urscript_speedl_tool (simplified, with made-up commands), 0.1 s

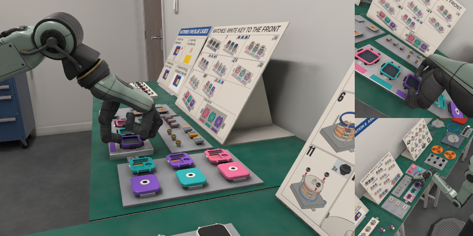R -108 230 597, -6 100 8, 96 4 28, 23, tips 23 27 130, 23 84 131, 8 54 76, -13 52 68. Camera 1050, -1 28 96, 100 3 0

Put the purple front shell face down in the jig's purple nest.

speedl(in_tool([0.001, -0.003, 0.010, -0.12, -0.11, -0.01]), a=5)
rq_move(238)
set_thumb([0.000, 0.000, 0.000])
set_index([0.000, 0.000, 0.000])
set_middle([0.000, 0.000, 0.000])
set_ring([0.000, 0.000, 0.000])
